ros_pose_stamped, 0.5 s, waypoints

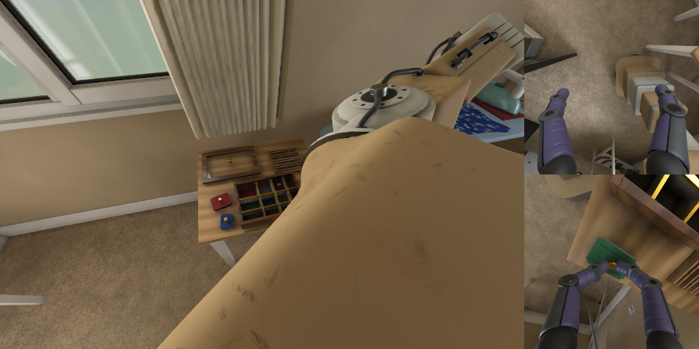R 30 -497 54, 5 -2 -100, 95 -31 5, 7, tips 0 -11 145, 0 12 146. L 330 289 320, 0 0 -100, 0 -100 0, 126, tips 0 75 146, 0 -74 147. Base. Head -58 54. Camera 55 -64 656, 31 -50 -81, -85 -53 0
right_pose: {position: {x: 0.0304, y: -0.4965, z: 0.0541}, orientation: {x: 0.809, y: 0.587, z: 0.015, w: 0.022}}
right_gripper: {position: 0.0069}
right_thumb: {thumb_x: 0.0000, thumb_y: -0.0114, thumb_z: 0.1452}
right_index: {index_x: 0.0000, index_y: 0.0120, index_z: 0.1459}
left_pose: {position: {x: 0.3296, y: 0.2892, z: 0.3205}, orientation: {x: -1.000, y: -0.001, z: 0.001, w: 0.001}}
left_gripper: {position: 0.1261}
left_thumb: {thumb_x: 0.0000, thumb_y: 0.0746, thumb_z: 0.1460}
left_index: {index_x: 0.0000, index_y: -0.0740, index_z: 0.1466}
base: {forward: 0.0000, left: 0.0000, turn_left: 0.000}
head: {pan: -1.012, tilt: 0.937}

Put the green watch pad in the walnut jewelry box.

right_pose: {position: {x: 0.1078, y: -0.4322, z: 0.1084}, orientation: {x: 0.656, y: 0.754, z: 0.033, w: 0.011}}
right_gripper: {position: 0.0000}
right_thumb: {thumb_x: 0.0000, thumb_y: 0.0098, thumb_z: 0.1351}
right_index: {index_x: 0.0000, index_y: -0.0190, index_z: 0.1288}
left_pose: {position: {x: 0.3300, y: 0.2900, z: 0.3202}, orientation: {x: -1.000, y: 0.000, z: 0.000, w: 0.000}}
head: {pan: -1.011, tilt: 0.937}
